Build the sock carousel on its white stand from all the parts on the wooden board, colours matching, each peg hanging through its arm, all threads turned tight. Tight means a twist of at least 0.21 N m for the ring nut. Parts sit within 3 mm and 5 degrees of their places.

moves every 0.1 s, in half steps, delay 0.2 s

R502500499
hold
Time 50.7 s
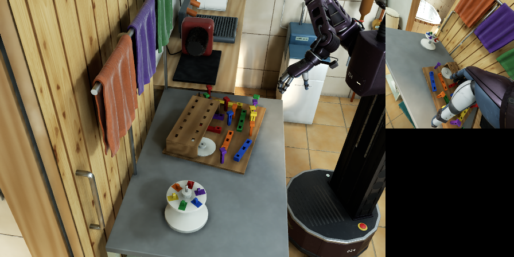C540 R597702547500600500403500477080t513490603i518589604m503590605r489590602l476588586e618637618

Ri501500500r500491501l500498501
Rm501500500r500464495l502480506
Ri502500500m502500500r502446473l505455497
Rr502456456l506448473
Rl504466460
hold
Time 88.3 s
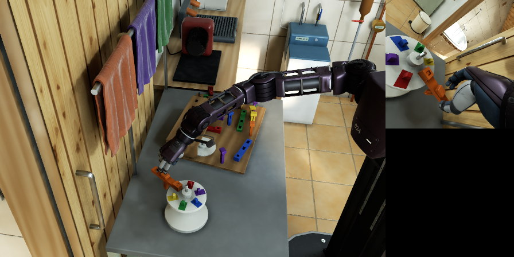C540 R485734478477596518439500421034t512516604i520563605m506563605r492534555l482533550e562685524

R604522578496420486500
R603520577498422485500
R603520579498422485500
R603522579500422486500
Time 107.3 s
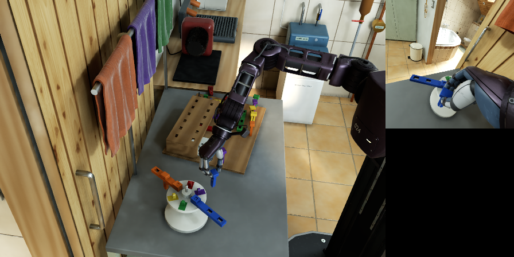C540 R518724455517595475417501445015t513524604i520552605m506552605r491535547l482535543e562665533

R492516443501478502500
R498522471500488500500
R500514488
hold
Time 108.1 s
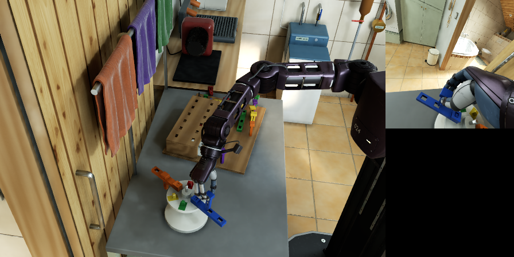C540 R515726440522595479430500429015t513524604i520552605m506552605r491535547l482535543e560672519

R504498500
hold
hold
Rt502514496r500501500
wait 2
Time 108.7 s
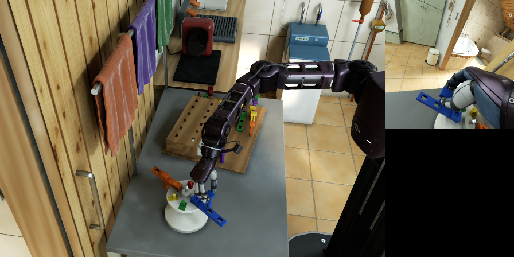C540 R515726440522595479430500429015t513524604i520552605m506552605r491535547l482535543e560672520

hold
R505500497497496499500
R507502496497494499500
R508502495497494499500
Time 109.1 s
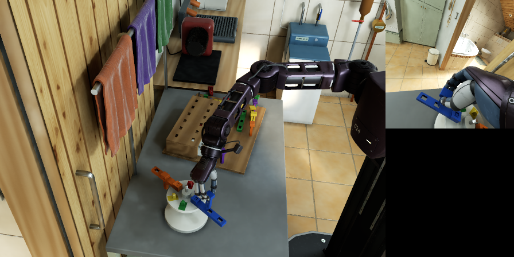C540 R515726440522595478430500429015t513524604i520552606m506552605r491536547l482535543e560672520

R507504496499496498500
R505506497
R503510498
R502510499
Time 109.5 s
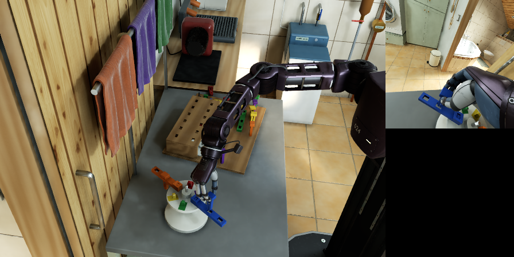C540 R516726439524594478433500426015t513524604i520552606m506552605r491536547l482535543e560674520

R502510499
R502510499
R503510498
R503510498
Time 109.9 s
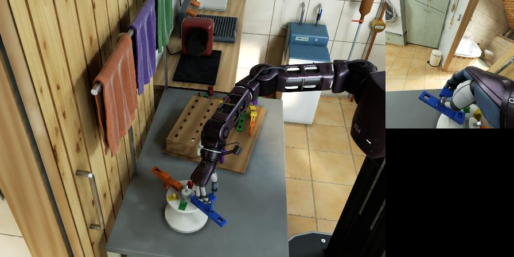C540 R516729439524594478433500426015t513524604i520552606m506552605r491536547l482535543e560676519

R502506499
hold
hold
hold
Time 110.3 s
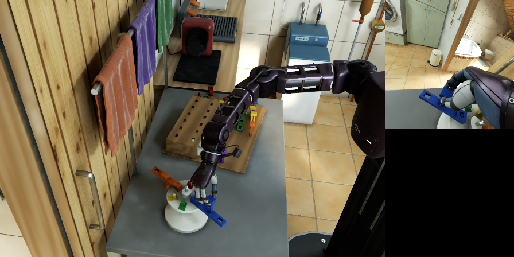C540 R516730439524594478433500426015t513524604i520552606m506552605r491536547l482535543e560677519

R503516498
R502532499
R502544499e505524492
R500542500e504522491
R503538501m499493498e503520493
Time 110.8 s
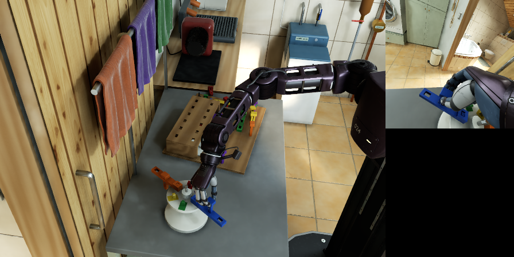C540 R516734439524594478433500426015t513524604i520552606m506552605r491536547l482535543e560679518

R503530501
R502518499
R502510499t501511497i500494498m500495498
R502504499t500504499i500498499m500498499
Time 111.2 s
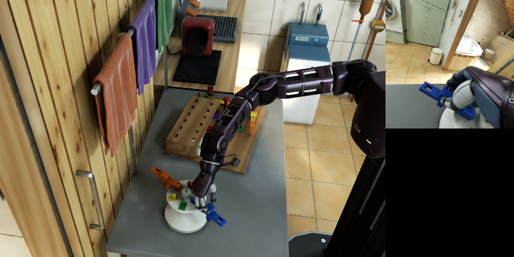C540 R516741439524594478433500426015t513524604i520552606m505552606r491536547l482535543e561683517

Rt500499500i500501500m500501500
Rt500497500i499503500m500503500
Rt500495500i500505500m500505500
Rt500493500i500508500m500509500r500500503l500499503
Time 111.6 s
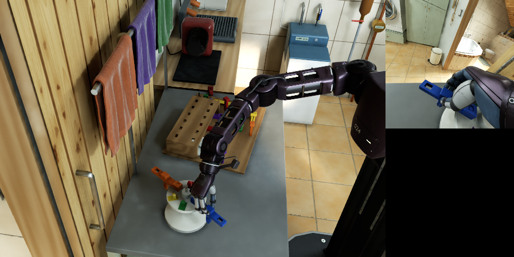C540 R516743439524594478433499426018t513523604i520553605m505553606r491536547l482535543e561684517

Rt500496500i500506500r500499503
Rt500499500m500504500r500498506l501498505
Rr500499504l500500503
Rm500499500r500500503
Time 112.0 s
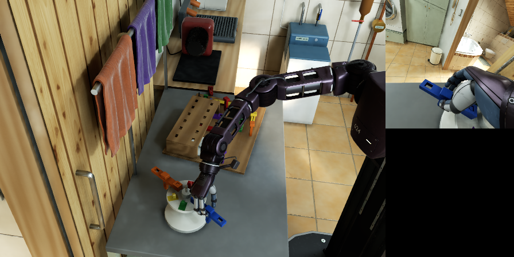C540 R516743439524594478433500426031t513517604i520561605m505562606r491535550l482534545e561684517

Rr500500502l500500501
Rl500500501
hold
Rr500500501l500500501
R503490498
R503472498r500500501
